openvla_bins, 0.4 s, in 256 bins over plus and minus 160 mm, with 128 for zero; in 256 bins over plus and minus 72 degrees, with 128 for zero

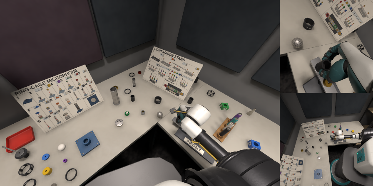R 243 153 707, -5 70 71, 17 -70 70, 23, tips 17 27 124, 24 66 125, 7 66 125, -10 43 56, -22 41 51. Base. Head -18 48. Camera 736, 0 -67 -75

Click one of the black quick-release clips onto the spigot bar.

128 134 134 128 128 128 21 126 129 128 128 129 129 127 129 128 128 128 128 128 128 128 128 128 128 128 128
